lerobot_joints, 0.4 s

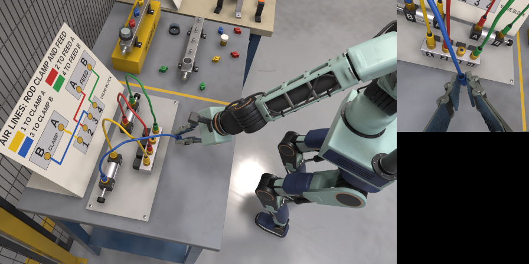R joints -69 31 -23 107 -35 19 -147, 494 390 98, 58 10 -81, 64 -67 37, 15. Torso joints 330. Camera 276 804 936, 19 -47 -86, -85 -52 10
{"j1.pos": -68.7, "j2.pos": 30.8, "j3.pos": -23.4, "j4.pos": 107.3, "j5.pos": -35.2, "j6.pos": 19.4, "j7.pos": -147.4, "grip.pos": 11, "t1.pos": 330.3}

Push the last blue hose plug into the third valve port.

{"j1.pos": -69.2, "j2.pos": 31.8, "j3.pos": -33.3, "j4.pos": 108.4, "j5.pos": -31.0, "j6.pos": -5.0, "j7.pos": -133.6, "grip.pos": 5, "t1.pos": 330.2}
